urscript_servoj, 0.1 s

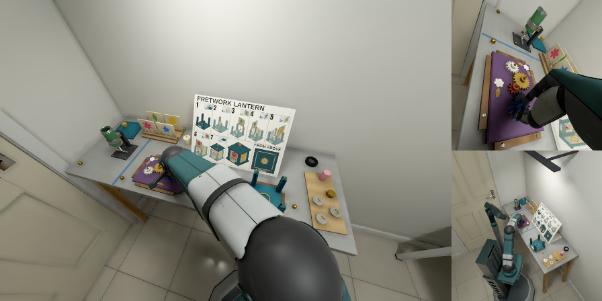R joints -95 33 87 23 0, -8 655 66, 0 0 -100, -8 100 0, 5, tips 15 33 124, 15 61 125, 7 45 62. Torso joints 473. Base. Head 56 49. Camera -17 238 622, 36 55 -76, 83 -55 0
servoj([-1.6507, 0.5842, 1.5121, 0.3976, -0.0010])
rq_move(242)
set_thumb([0.015, 0.033, 0.124])
set_index([0.015, 0.061, 0.125])
set_middle([0.007, 0.045, 0.062])
set_torso([0.473])
set_base([0.000, 0.000, 0.0000])
set_head([0.9836, 0.8555])

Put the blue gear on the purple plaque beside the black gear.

servoj([-1.6495, 0.5886, 1.5178, 0.3877, -0.0020])
rq_move(255)
set_thumb([0.016, 0.042, 0.121])
set_index([0.017, 0.052, 0.123])
set_head([0.9808, 0.8555])
